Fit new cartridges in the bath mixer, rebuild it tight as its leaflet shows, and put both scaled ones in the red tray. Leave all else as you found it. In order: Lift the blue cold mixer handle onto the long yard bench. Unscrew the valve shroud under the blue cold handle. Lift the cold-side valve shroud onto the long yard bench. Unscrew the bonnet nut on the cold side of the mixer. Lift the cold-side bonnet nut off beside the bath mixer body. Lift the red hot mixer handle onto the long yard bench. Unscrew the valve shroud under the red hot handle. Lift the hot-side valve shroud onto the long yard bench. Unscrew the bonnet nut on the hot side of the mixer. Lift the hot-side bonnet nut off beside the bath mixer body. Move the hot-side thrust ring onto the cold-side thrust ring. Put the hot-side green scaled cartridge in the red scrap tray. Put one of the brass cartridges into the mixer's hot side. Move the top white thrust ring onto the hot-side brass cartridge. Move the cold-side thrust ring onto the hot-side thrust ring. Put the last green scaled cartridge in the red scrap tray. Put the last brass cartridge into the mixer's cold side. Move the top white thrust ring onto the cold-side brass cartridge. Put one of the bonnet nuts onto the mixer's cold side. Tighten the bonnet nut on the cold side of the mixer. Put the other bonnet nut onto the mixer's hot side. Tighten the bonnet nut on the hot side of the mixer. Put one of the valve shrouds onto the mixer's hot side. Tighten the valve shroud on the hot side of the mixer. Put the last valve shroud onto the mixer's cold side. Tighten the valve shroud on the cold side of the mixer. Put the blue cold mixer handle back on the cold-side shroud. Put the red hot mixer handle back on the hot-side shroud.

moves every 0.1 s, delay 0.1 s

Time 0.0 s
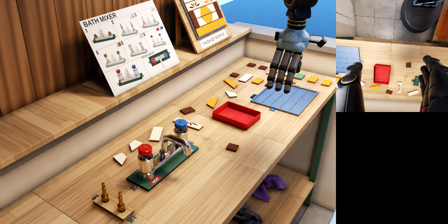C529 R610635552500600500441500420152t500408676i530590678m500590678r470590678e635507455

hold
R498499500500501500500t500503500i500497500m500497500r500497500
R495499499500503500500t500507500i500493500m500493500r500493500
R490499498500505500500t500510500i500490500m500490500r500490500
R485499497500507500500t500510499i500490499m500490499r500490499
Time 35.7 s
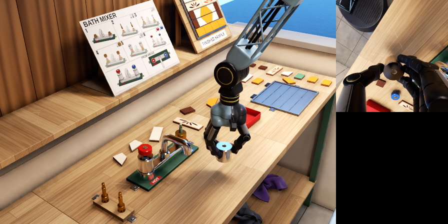C529 R552681506500600500401500513045t500469675i530522676m500538679r470522676e602515464

R511531489499545500500
R506526495500526499500
R503518499500509499500t500509498i500499500m500487498r500499500
R500510500t500502500i500499500m500497500
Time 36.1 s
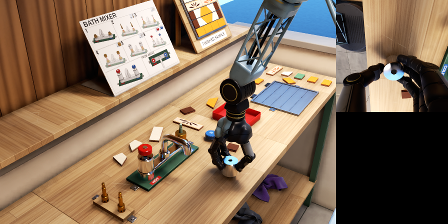C529 R556692503500600500420501561045t500469675i530522676m500538679r470522676e592519464

R499505500t500499500i500501500m500501500r500501500
hold
R500501499i500502500m500501500r500502500
Rt500499500i500502500r500502500
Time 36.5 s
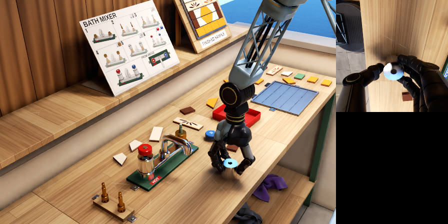C529 R556694503500600500420501561049t500467676i530522676m500540679r470522676e590520466

R500500500t500497500i500505500m500503500r500505500
Rt500492500i500512501m500507499r500513501
Rt500492500i500513501r500515501
Ri500510501m500502499r500511501
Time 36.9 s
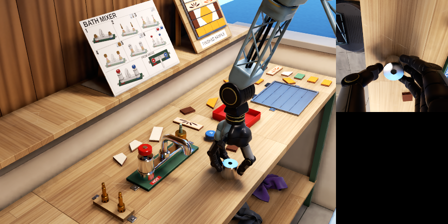C529 R556694503500600500420501560058t500463676i530530677m500544679r470531677e590520466

Rt500498500i500506501m500498500r500505501
R500498500t500497500i500505501m500499500r500504501
R500492500m500499500
R501485500m500499500
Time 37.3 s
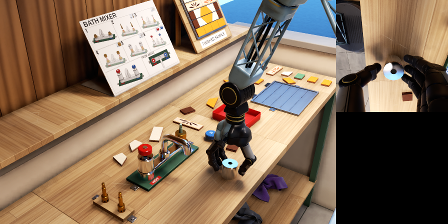C529 R556694503500600500420501560062t500458676i530539678m500544678r470540678e590520466

R501477500m500498500
R499473501500506500500t500503500i500497500m500497500r500497500
R494471505500525500500t500505500i500495500m500495500r500495500
R489472509500543500500m500494500
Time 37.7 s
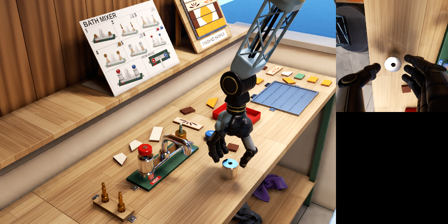C529 R556684503500600500425500566060t500458676i530539678m500542679r470539678e595515460

R484475513500551500500m500494500
R481479517500551500500t500503500m500498500
R479483519500550500500t500501500m500498500e484502491
R479487519500549500500
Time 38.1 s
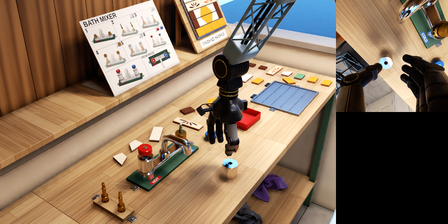C529 R549674509500600500487500599051t500462676i530536678m500537679r470536678e591513452

R479489519500549500500
R478490519500548500500
R477491520500548500500
R477492521500548500500
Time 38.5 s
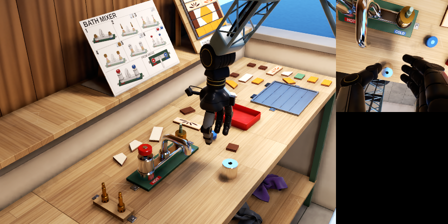C529 R540669517500600500555500584050t500462676i530536678m500536679r470536678e582515449

R477493521500548500500
R476494521501548500500
R476495520501548500500
R477496520500548500500
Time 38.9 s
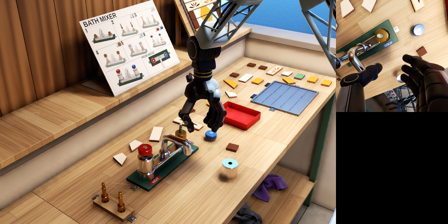C529 R530666526500600500596500528050t500462676i530536678m500536679r470536678e571520448

R478497521500548500500
R478499521500547500500
R478502520500546500500
R478505519501546500500
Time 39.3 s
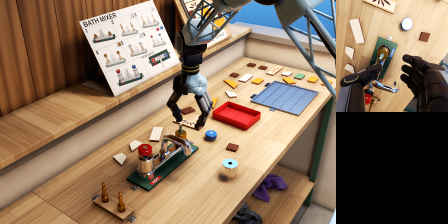C529 R520665536500600499588499453050t500462676i530536678m500536679r470536678e555531447

R481509517501546500500
R489516510500543500500
R497522503500538500500e471526491
R501521500501530500500e468528484
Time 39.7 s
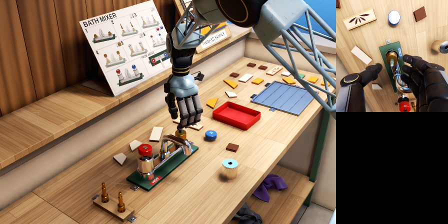C529 R515670540500600499550499413050t500462676i530536678m500536679r470536678e546539447

R499514499501521500500e473525484
R500506500500511500500e485514491
hold
R501500500
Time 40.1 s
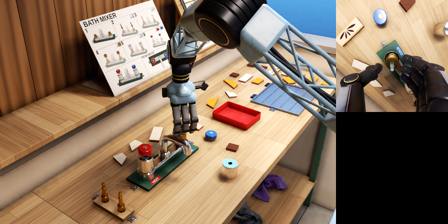C529 R515675541500600500525500403050t500462676i530536678m500536679r470536678e536549442

hold
hold
R501501500
R501509500e493509498
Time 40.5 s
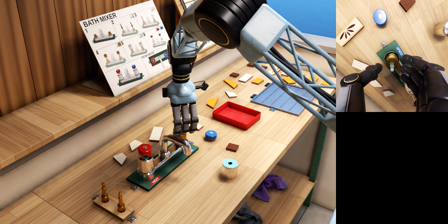C529 R515675540500600500526500403050t500462676i530536678m500536679r470536678e536549442

R500517500t500502500i500498500m500497500r500498500e486517496
R499522500t500505500i500494500m500494500r500494500e487518498
R500520500t500509500i500491500m500491500r500491500e492513502
R501513500t500511500i500490500m500489500r500489500
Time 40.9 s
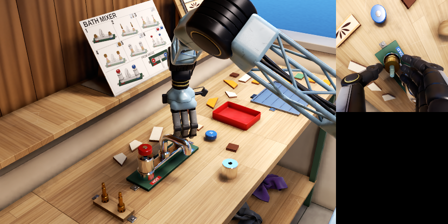C529 R515683540501600500526499403041t500466676i530530678m500531679r470531678e531555442

Rt500512500i500489500m500493500r500489500
R500500500t500499500i500495500m500499499r500494500
Rt500502499i500499500m500496499r500499500
R500500500500497500500t500510496i500498498m500491497r500497498
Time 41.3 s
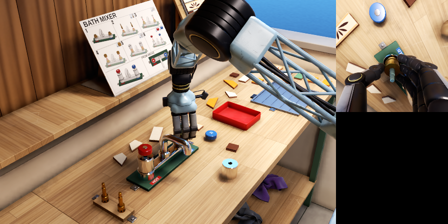C529 R515684540500600500526500403037t500469677i530522678m500529679r470522678e531556442

R500500500500481501500t500520493i500493497m500487496r500493497
R500500500500463501500t500525491i500490497m500484496r500490497
R500499499500454500500r500493498
R501499499501452500500t500522492i500496499m500483495
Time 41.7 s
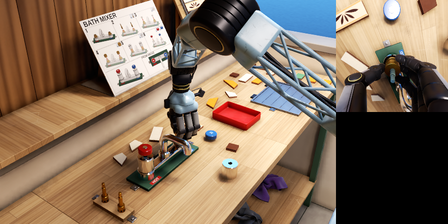C529 R515684541500600500564500423034t500473676i530514675m500530679r470513675e535552446

R501499498501452500500
R502499498500451501500
R502499499500450500500m500481495
R502498499500450500500
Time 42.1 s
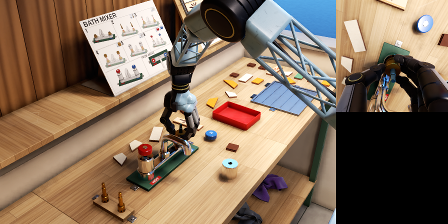C529 R514685540500600500596500474034t500473676i530513675m500530679r470512675e540548449

R502499499500450501500
R502499500500450501500
R503498500500450501500
R502498501500449501500
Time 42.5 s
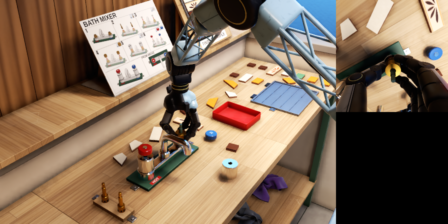C529 R514685540501600500590500544034t500473675i530513675m500530679r470512675e547543455

R502498501500448501500
R502498502500448500500
R502498502500448500500
R501498503500448501500
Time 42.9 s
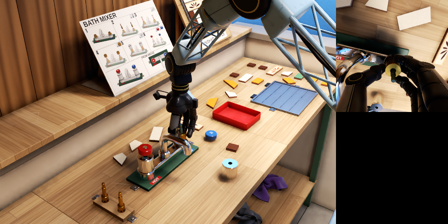C529 R515685540501600500528499596034t500473675i530513675m500530679r470512675e557539463

R501498503500448501500
R501498503500448500500
R500498503499448500500
R500498503499448500500
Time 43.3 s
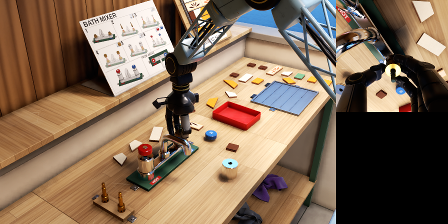C529 R515685540501600501464500593034t500473675i530513675m500530679r470512675e563537468

R499498503500448500500
R499498503500448500500
R499498503500448500500
R498498502499448500500
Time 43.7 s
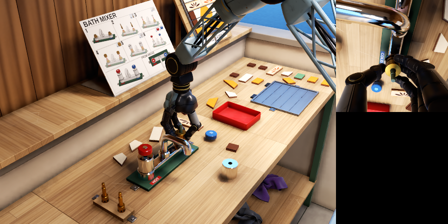C529 R515685540501600500410500544034t500473675i530513675m500530679r470512675e571537474

R498498502500448500500
R498498502500448500500
R498498501500448500500
R498498501500448500500
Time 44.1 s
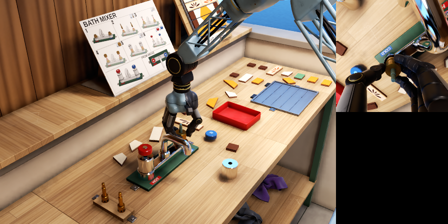C529 R516685540500600500404500471034t500473675i530513675m500530679r470512675e579537481

R498498500500448500500
R498498500500448500500
R498498499501448500500e514505513
R498498499501448500500
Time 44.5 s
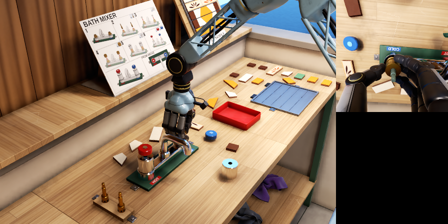C529 R515684541500600500449499414034t500473675i530513675m500531679r470512675e587540489

R499498498501448499500
R499498498500449499500
R500498498500450500500
R500498498501450500500
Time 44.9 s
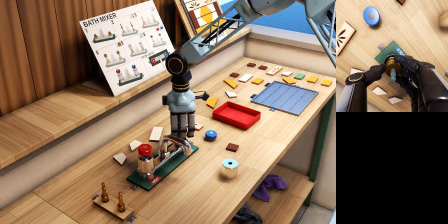C529 R515684541500600499520499402034t500473676i530513675m500531679r470512675e593543494

R501498498501453500500t500513496m500487497
R501498498501460500500t500503499m500497499
R501498499500466501500t500500499m500501500r500501500
R502498499500469500500t500500499i500501500
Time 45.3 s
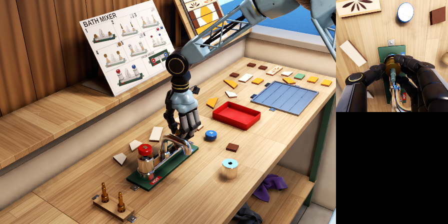C529 R515684540500600500574500432036t500472676i530513675m500531679r470512675e599547500

R501499499500472500500t500500499i500502500m500501500r500502500e517513514
R501499499500483500500m500501500r500502500
R501500500500494500500t500498500i500504500m500504500r500504500
Rt500494500i500513502m500506500r500512502
